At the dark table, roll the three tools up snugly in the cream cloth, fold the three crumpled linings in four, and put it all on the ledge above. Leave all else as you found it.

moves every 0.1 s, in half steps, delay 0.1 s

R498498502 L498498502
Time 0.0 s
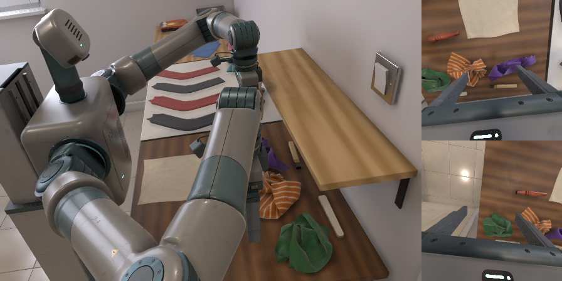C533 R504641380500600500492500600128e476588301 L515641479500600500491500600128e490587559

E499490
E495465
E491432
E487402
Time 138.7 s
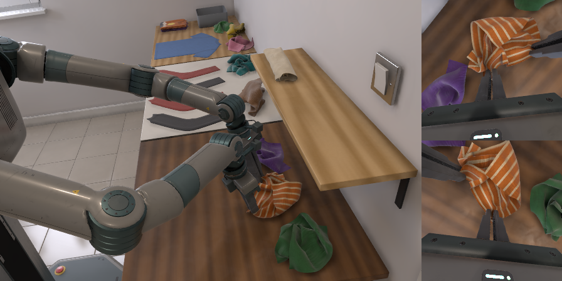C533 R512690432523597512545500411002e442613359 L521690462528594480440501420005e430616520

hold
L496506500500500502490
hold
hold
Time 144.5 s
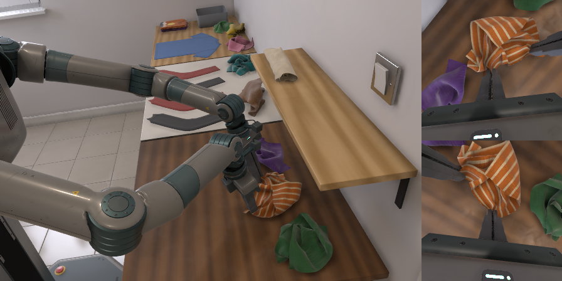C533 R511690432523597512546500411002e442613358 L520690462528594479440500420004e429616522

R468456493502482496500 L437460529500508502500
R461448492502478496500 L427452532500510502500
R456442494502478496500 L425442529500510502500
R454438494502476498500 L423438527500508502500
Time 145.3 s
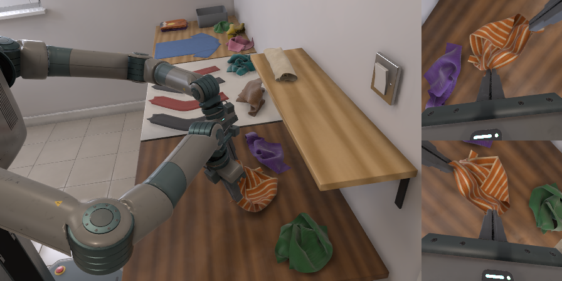C533 R499674430522596519564500423002e441606344 L499675471525594478434500425002e422612545

R441426507500478502500 L428424516504506504500
R441424507500478502500 L428422514503506506500
R439422507498478502500 L431422510503506506500
R439422505498478502500 L431420508
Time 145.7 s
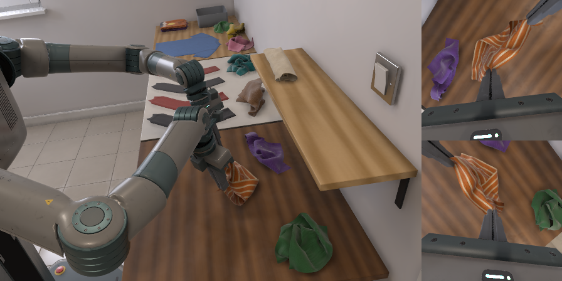C533 R490663431519596521573500432002e441601340 L488663474522595479431500427002e419607553

R440422503498480502500 L433420506504504504500
R440422501500484502500 L433420506
R440422499 L433420504
R438422496 L434420502
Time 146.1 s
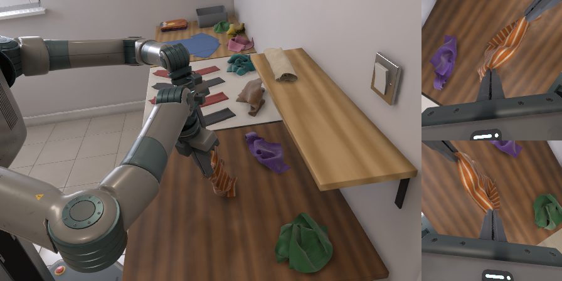C533 R481650432517596522581500441002e441595337 L477650475520596480430500429002e418601558

R436422498500498500500 L436420500
R436420498e503452492 L438422500
R442428497 L444428501
R450436496 L450436500
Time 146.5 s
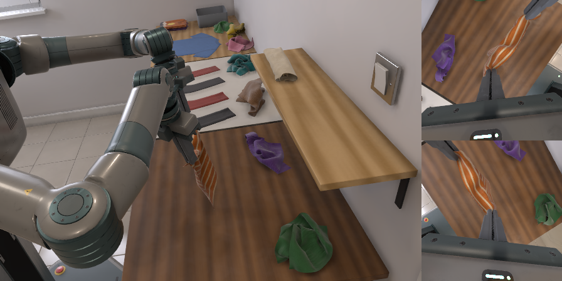C533 R471637432516596523582500442002e441588335 L467637475520596481430500429002e417594561

R460450496 L460450496
R468464497 L470462497
R480476498 L482476498
hold
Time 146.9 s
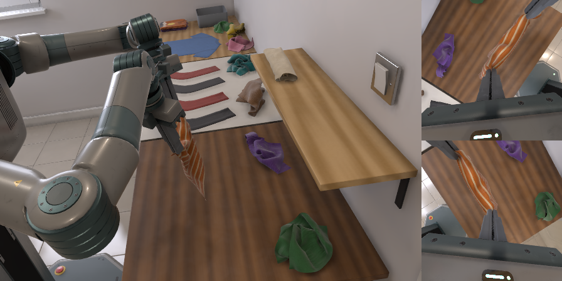C533 R464628431516596523582500442002e441582334 L460629475519596481429500429002e417590563

hold
hold
hold
hold
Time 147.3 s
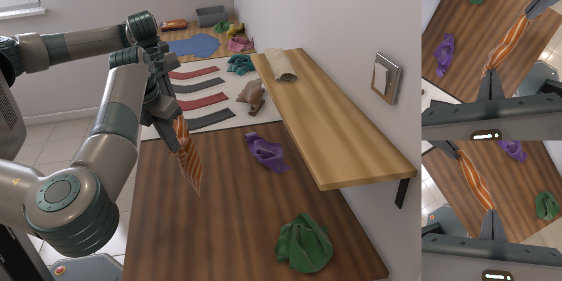C533 R463627431516596523582500442002e441581334 L459627475519596481429500429002e417589563

hold
hold
hold
hold
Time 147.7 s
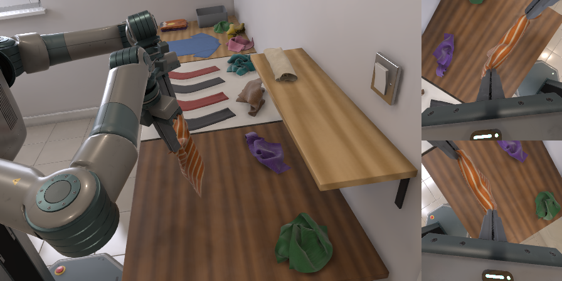C533 R463627431516596523582500442002e441581334 L459627475519596481429500429002e417589563

hold
hold
hold
hold
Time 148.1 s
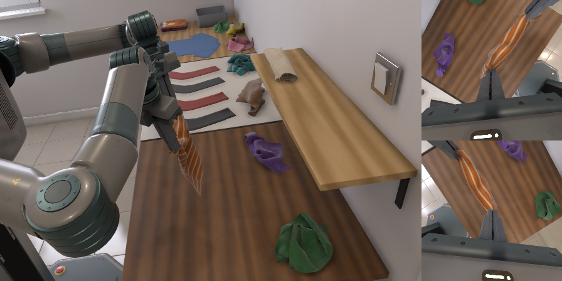C533 R463627431516596523582500442002e441581334 L459627475519596481429500429002e417589563

hold
hold
hold
hold
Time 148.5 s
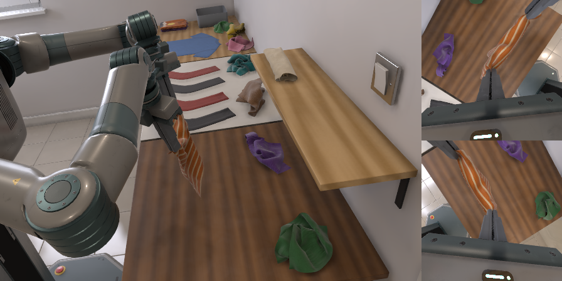C533 R463627431516596523582500442002e441581334 L459627475519596481429500429002e417589563

R510502501 L508504499
R522508500 L522510502
R540518502 L538522503
R552526503 L552532505
R562536504 L562544506
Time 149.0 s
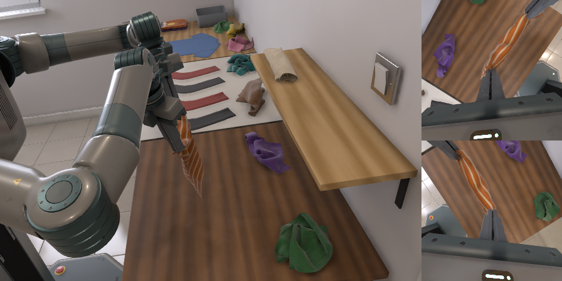C533 R466628431516596522582500442002e441582334 L462629475519596481429500429002e417590562

R566544504 L564552508500502498500
R558552503 L558560507
R546558502 L546564506
R526564502 L528568504
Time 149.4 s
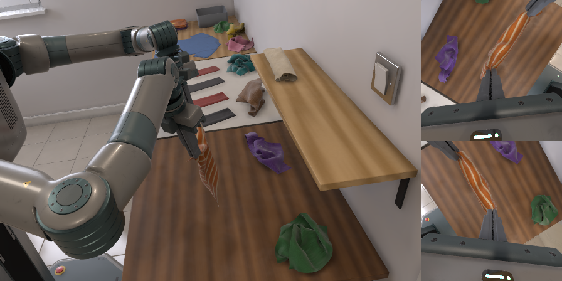C533 R476635432515596522582500442002e442586337 L472637476518596481429499430002e418594560

R510568499 L510570501
R492576499 L492576499
R482580496 L480580498
R470586497 L470582497
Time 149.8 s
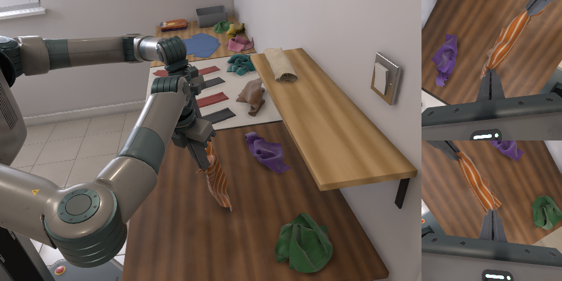C533 R480645432516596522582500442002e441593337 L476647477519596481429500430002e417600559

R464586497 L464582497
R460582496 L460576496
R456578496 L456572496
R450572496 L450566496e475534512
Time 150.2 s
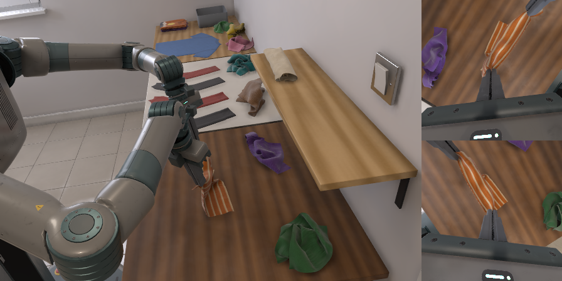C533 R475661432516596522582500442002e439601335 L471663476519596481429500430002e413608561

R444568495 L444562495
R436564494 L436558494
R428560494e479538486 L430556494
R424556493e479534486 L424554495
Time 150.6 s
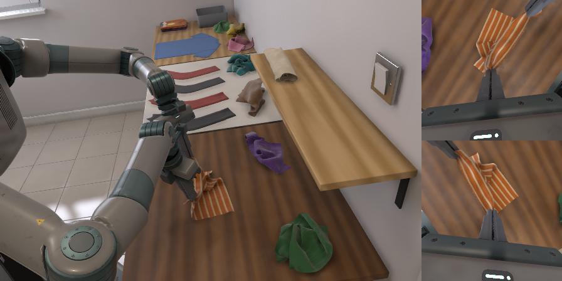C533 R466673431516596522582500442002e435609333 L462673475519596481429500430002e409614563

R420552493 L422550495
R418550493500498502500 L420546493
R420544493 L420542493
R426538493 L426536493
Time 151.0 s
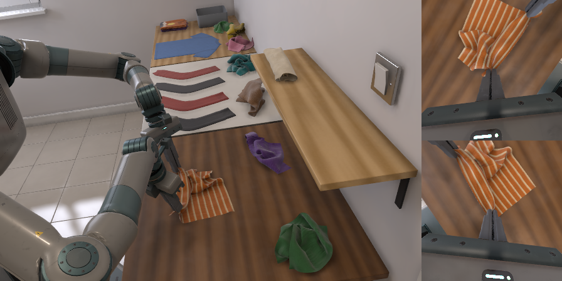C533 R454682430516596523582500443002e432614330 L450682475520596481429500430002e403620565

R436528494 L434528494
R448522495 L448520495
R460514496 L460514496
R476508498 L474508498
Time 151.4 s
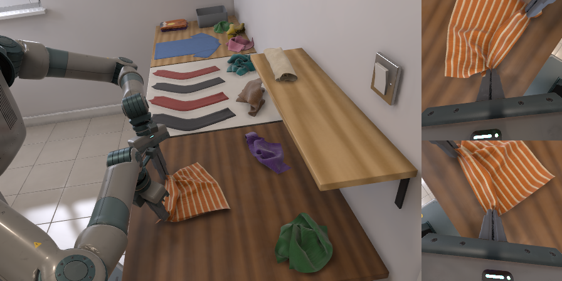C533 R443688429516596523582500443002e428620329 L440687474520596481429500430002e398624567

R486502499
hold
hold
hold
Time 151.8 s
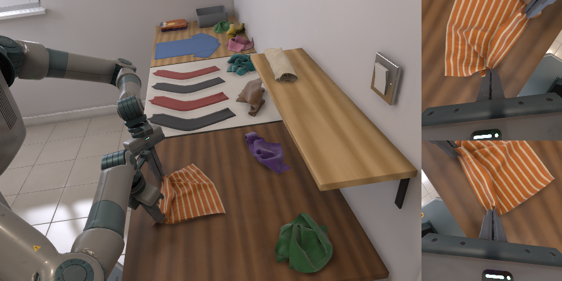C533 R440689429515596523582500443002e427621329 L437688473520596480429500430002e397625567

hold
L498502500500500502510
L498502502500500502508
hold
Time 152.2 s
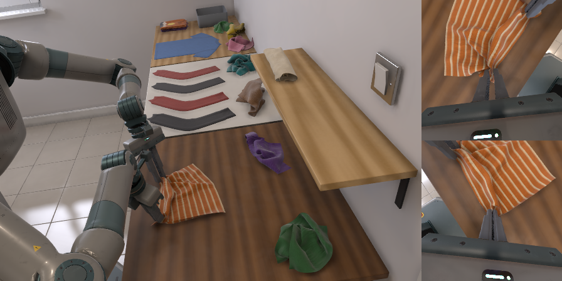C533 R440689428515596523582500443002e427621329 L436689473519596480429500430012e397625567

hold
hold
hold
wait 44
L498498500500500498512
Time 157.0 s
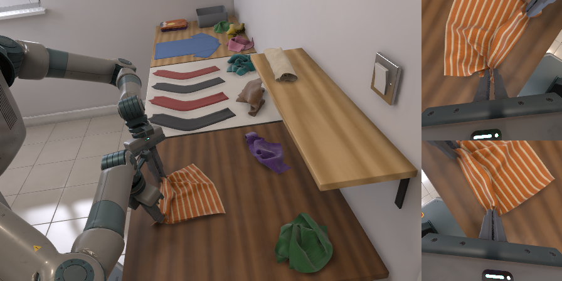C533 R440689428515596523582500443002e427621329 L436689474519596480429500430010e397625567

L498498502
L498496504500500500505
L495486508
L495476510500500500503
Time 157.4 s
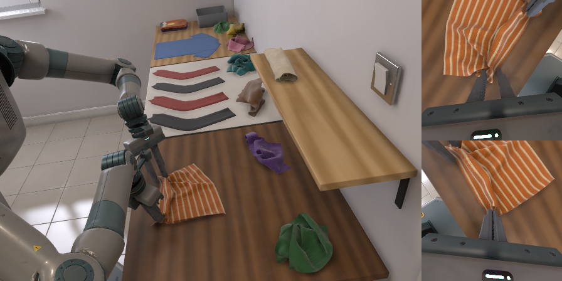C533 R440689428515596523582500443002e427621329 L436689474519596480429500430027e397625568

L493466509
L493462509500498500500
L491464507
L493470505
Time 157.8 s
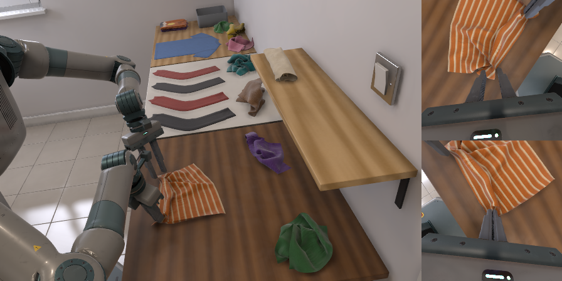C533 R440689429515596523582500443002e427621329 L436684476519596480429500429030e397623569

L496480504
hold
hold
hold
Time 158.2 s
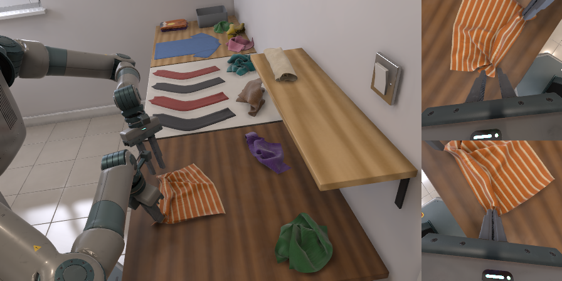C533 R440689428515596523582500443002e427621329 L435681476519596480430500429030e397621570

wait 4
L500498500
hold
hold
L498504500502496502500
L498508500502490502500e509502491
L498516500504482504500
L500520500505476507500
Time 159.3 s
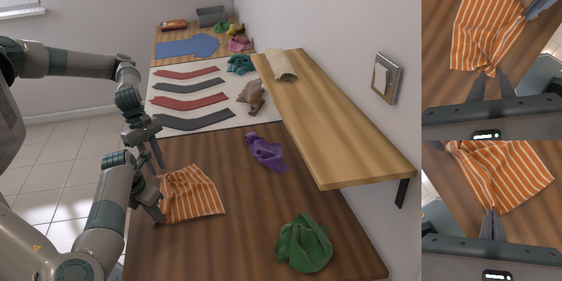C533 R440689429515596523582500443002e427621329 L435681476519596482432499427030e397621570

L500526502507468511500
L500532502509464511500
L500532502509462511500
L500528502507466509500
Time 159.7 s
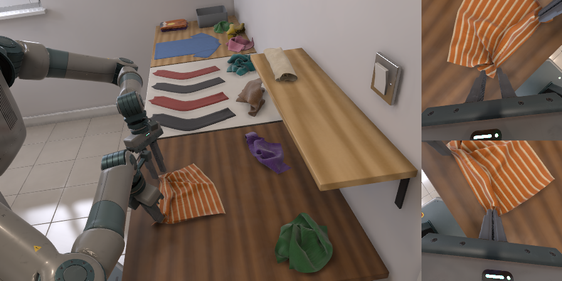C533 R440689428515596523582500443002e427621329 L435686477516598489446499416030e399624566

L500522502505472507500
L498516502505480507500
hold
L498504500502494502500
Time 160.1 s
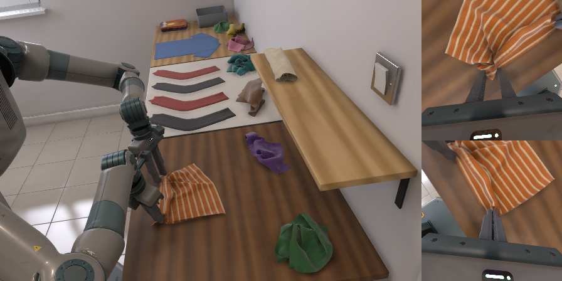C533 R440689428515596523582500443002e427621329 L436690477513599494459500409030e401628562

L500500500
hold
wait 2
L498502500
L498504500
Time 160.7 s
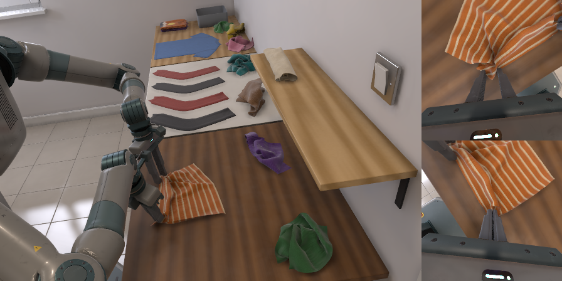C533 R440689428515596523582500443002e427621329 L436690477512599495461500408030e401628561

L498506500
L500506500500500500494
hold
L500506500
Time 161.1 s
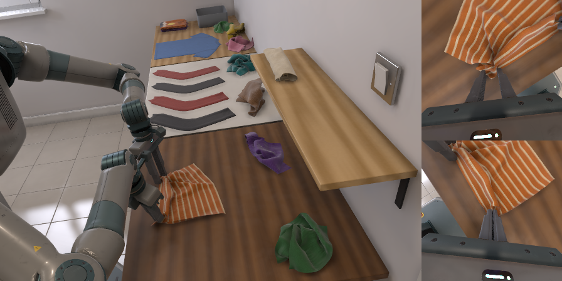C533 R440689428515596523582500443002e427621329 L436691477512599495461500408025e401629561

hold
L500504500500500498494
hold
hold
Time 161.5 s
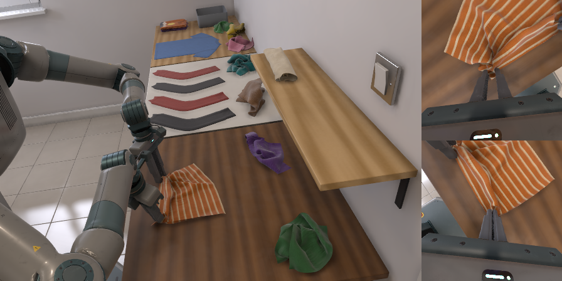C533 R440689428515596523582500443002e427621329 L436691477512599495461500408020e401629561

hold
L500502500500500500495
hold
hold
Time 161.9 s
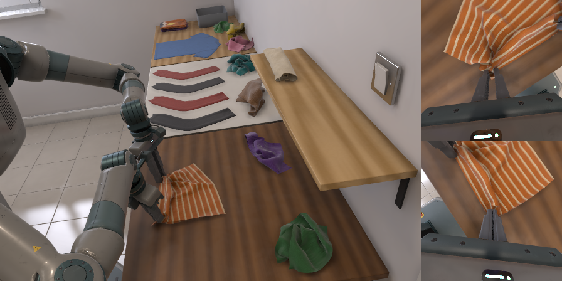C533 R440689428515596523582500443002e427621329 L436691477513599495461500408015e401629561

hold
L498504500500500498496
hold
hold
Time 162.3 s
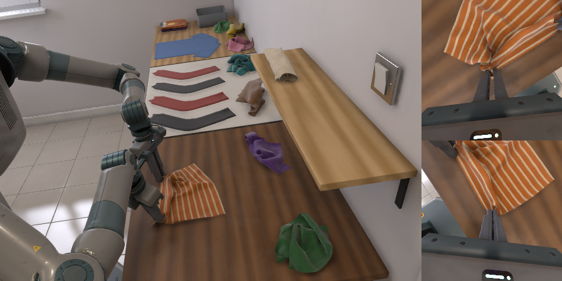C533 R440689429515596523582500443002e427621329 L436691477512599495461500408011e401629561

L498502502
L498504502500500500496
hold
hold
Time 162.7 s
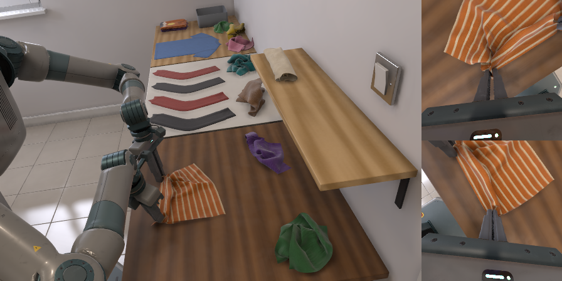C533 R440689429515596523582500443002e427621329 L436691477513599495460500408009e401629561

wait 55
L498498500
L498498502
hold
hold
hold
L498500500500500500504
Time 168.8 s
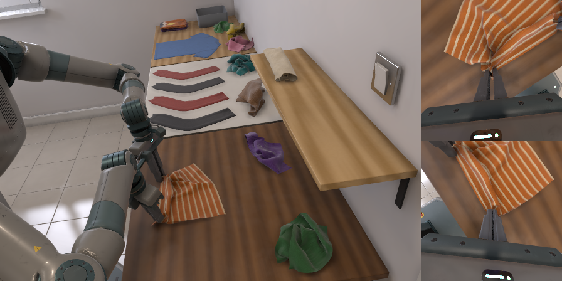C533 R440689429515596523582500443002e427621329 L436691477513599494460500408009e401629561

hold
L498500500500500500493
L498498500500500500493
L498498500500500500493
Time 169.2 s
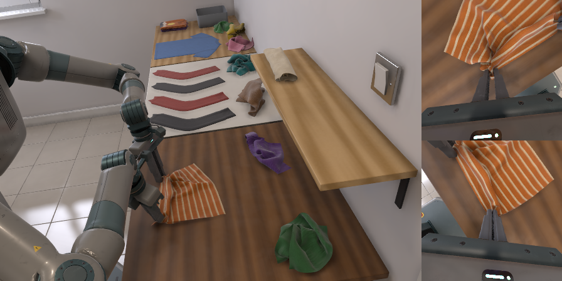C533 R440689428515596523582500443002e427621329 L436691477513599494460500408013e401629561

hold
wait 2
R500490500 L500490500500502498500
R502478500 L502478500500506498500
R504464500 L506460501498512496500
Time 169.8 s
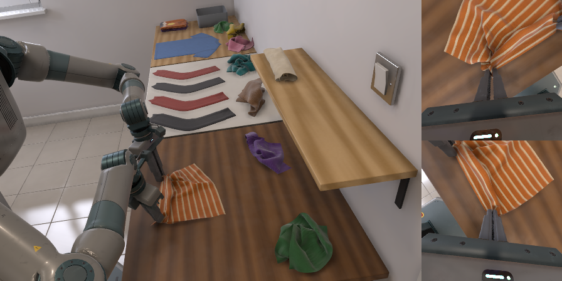C533 R440688429515596523582500443002e427621329 L436690477513599494460500408008e401629561

R506450501 L508444501498516496500
R506436501 L510428501497522494500
R510422501500502500500 L510414501497524492500
R512414499 L514406501497524492500
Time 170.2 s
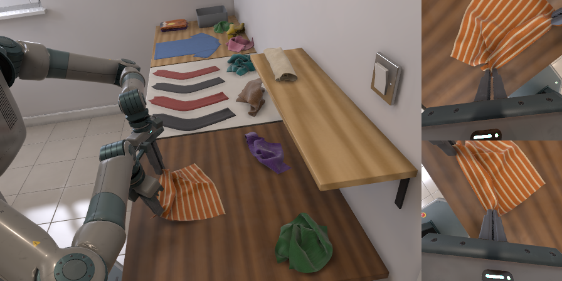C533 R441680429515596523582500443002e429618329 L437681477515598492451500413007e402624563

R514410501 L514402501497522494500
R514408501e526442504 L516402501496518496500
R514408501e526438506 L518402502496514496500
R516406501 L518402502496512496500
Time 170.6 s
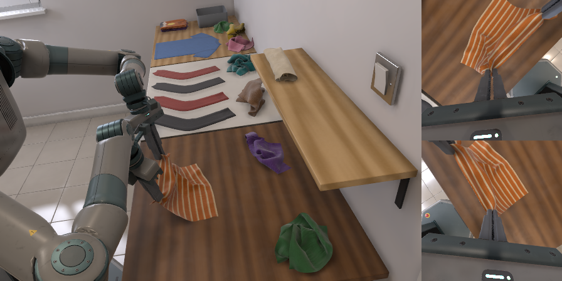C533 R444666429516596523582500442002e433610329 L440666477518598488441500419007e405616566

R516404501 L518402500498512496500
R518404502 L518402500498512498500
R520402500 L518402500498512498500e522438504
R522402502 L520402502496512498500
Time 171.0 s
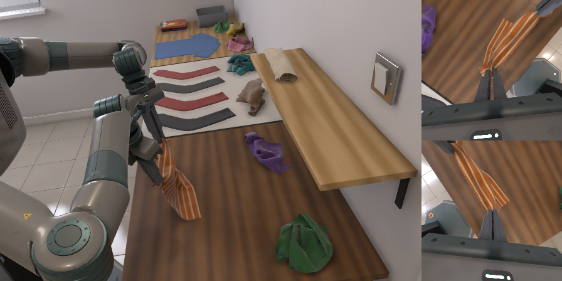C533 R447650429516596523582500442002e437600330 L443650477519597485436500423007e409607566

R522402502 L520404502496510498500
R520410502 L518412502498510498500
R516422501 L516424499498508498500
R514438499 L512440499498506498500
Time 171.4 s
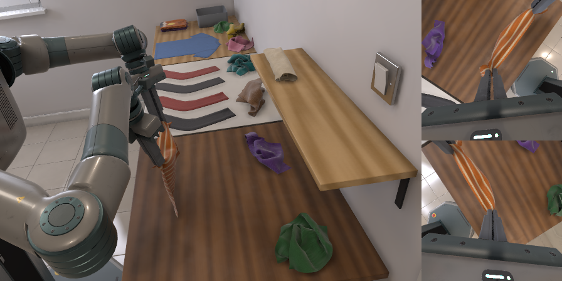C533 R451635430516596523582500442002e439590332 L447635478519597482431500427007e411597567

R510452501 L510456499498504498500
R506470501 L506472501
L502486500
R498494500
